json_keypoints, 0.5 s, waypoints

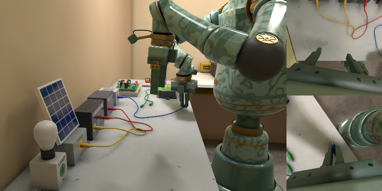R 265 -85 34, -9 -20 -98, -92 40 0, 10. L 382 305 202, 6 -3 -100, -21 -98 2, 80. Base. Camera 365 1005 358, 8 -96 -26, -100 -9 1
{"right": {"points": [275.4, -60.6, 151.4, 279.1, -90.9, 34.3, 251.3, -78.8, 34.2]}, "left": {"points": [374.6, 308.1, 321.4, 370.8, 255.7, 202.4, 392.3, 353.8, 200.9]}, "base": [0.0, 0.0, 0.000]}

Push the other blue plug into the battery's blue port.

{"right": {"points": [324.8, -42.2, 195.6, 339.1, -66.4, 78.5, 318.9, -69.6, 78.5]}, "left": {"points": [374.6, 308.2, 321.4, 370.8, 255.8, 202.4, 392.3, 353.9, 200.9]}, "base": [-0.1, 0.0, 0.000]}
